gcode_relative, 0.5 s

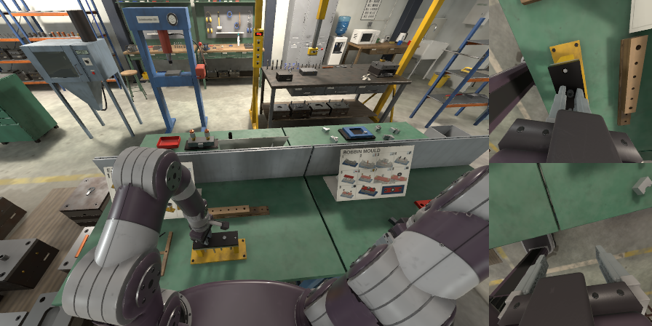R 239 -500 258, 0 0 -100, 0 -100 0, 94. L 327 146 151, 1 0 -100, 95 -32 1, 20. Base. Camera 24 -3 858, 72 -1 -69, -2 -100 0

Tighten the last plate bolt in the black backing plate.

T2 G91 G1 X-0.1 Y-0.1 Z-0.8 A-0.4 B0.2 C50.0 S19.6
